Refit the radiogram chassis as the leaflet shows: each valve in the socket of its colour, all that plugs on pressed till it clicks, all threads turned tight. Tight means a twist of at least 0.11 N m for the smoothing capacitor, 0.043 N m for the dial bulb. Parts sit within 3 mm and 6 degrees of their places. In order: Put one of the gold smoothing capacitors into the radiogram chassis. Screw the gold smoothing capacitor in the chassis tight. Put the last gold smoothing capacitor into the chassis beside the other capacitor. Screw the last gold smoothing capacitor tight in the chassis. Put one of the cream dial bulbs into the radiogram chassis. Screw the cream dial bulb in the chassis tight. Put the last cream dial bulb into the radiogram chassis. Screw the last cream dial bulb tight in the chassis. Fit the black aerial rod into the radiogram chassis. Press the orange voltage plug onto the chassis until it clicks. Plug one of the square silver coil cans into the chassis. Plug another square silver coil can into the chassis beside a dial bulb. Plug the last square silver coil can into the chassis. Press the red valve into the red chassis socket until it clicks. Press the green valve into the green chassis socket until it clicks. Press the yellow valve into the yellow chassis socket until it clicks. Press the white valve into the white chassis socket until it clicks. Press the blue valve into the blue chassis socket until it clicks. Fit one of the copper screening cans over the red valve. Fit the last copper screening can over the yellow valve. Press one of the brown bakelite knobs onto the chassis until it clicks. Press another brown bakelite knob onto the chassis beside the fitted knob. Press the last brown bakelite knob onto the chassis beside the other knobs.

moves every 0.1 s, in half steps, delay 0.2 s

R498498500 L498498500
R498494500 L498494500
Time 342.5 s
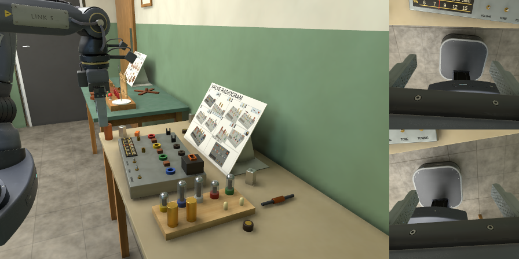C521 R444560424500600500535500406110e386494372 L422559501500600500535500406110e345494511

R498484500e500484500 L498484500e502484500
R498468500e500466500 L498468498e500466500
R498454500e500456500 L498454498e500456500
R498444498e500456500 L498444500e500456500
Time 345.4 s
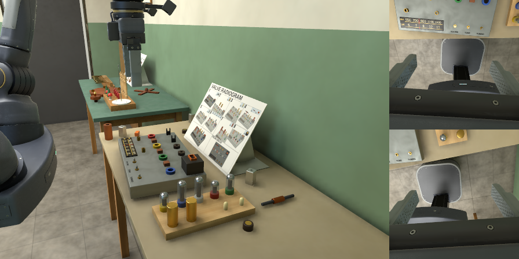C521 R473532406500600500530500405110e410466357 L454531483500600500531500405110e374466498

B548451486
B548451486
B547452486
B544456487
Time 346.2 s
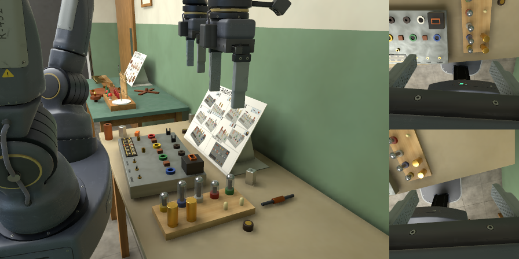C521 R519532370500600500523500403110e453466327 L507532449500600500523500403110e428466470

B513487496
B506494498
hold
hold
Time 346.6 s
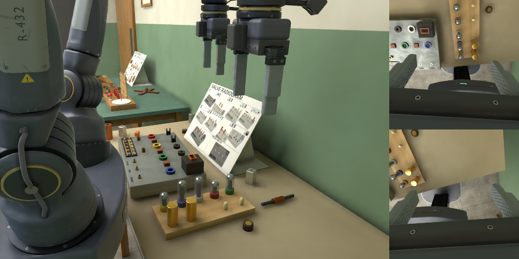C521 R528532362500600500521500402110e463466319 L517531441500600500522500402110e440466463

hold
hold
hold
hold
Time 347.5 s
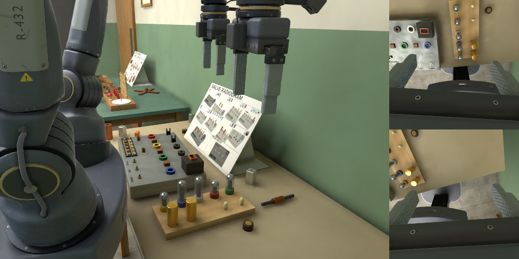C521 R528532363500600500521500402110e463466319 L516533441500600500524500403110e441466462

L476618454500464500460
L476618452500464498460
L474622450500464498468
L474618452498464498500
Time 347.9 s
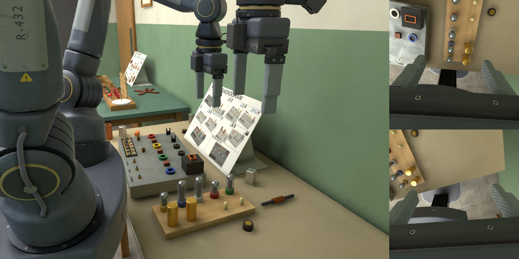C521 R528532363500600500521500402110e463466319 L513551434499600500541501409085e446466460

L476620454498464500500
L476622452500462500500
L476618452500464498500
L476612454500466498500
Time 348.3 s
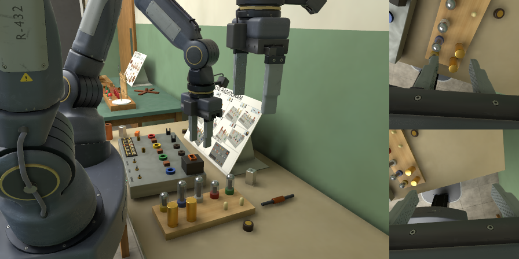C521 R528532363500600500521500402110e463466319 L508577423500600500564500423045e458469452

L480584466500474498500
L486558478500482500500
L492530490498490500500
hold
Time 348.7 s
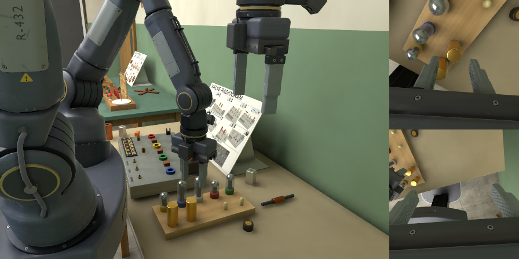C521 R528532363500600500521500402110e463466319 L503604413500600501582500443045e472477435

hold
L498498500
hold
hold
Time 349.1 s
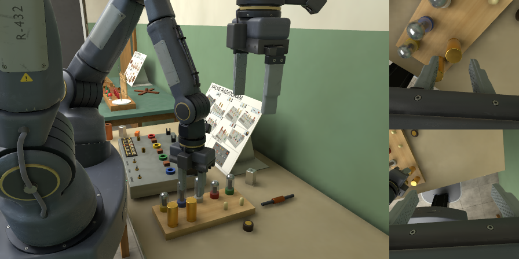C521 R528532363500600500521500402110e463466319 L503608412500600500585500447045e474479433

L498498500
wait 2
L496526502
L496556502
L496566502
L498558500
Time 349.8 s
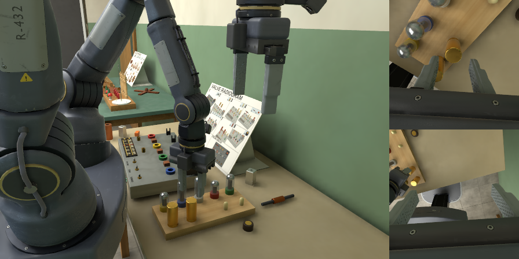C521 R528532363500600500521500402110e463466319 L503608411500600500585500447045e476480432

L498534500
hold
L498498502
L498498502500500498477
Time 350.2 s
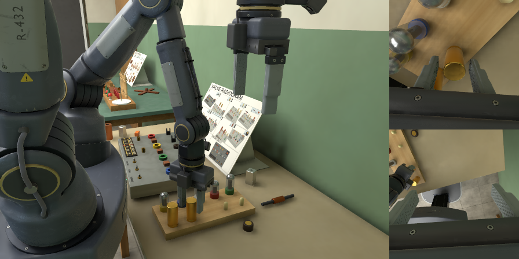C521 R528532363500600500521500402110e463466319 L502621412499600500585500447045e483488426

hold
hold
hold
hold
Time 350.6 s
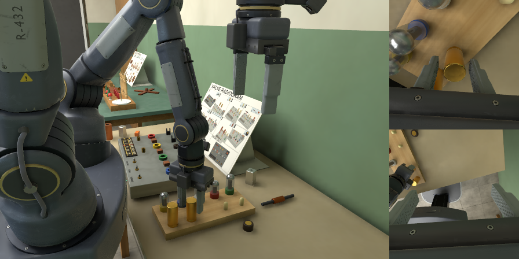C521 R528532363500600500521500402110e463466319 L502621412500600500585500447042e483488426

hold
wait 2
L498468502
L498432506500496500500
L494400522500482500500
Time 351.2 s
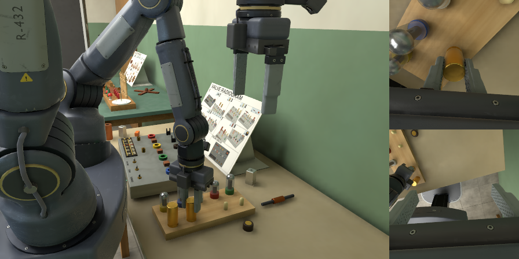C521 R528532363500600500521500402110e463466319 L502621412500600500585500447029e483488426

L490384542500464500500e414428570
L488394570500442500500
L484418594500424502500
L482458608500410502500
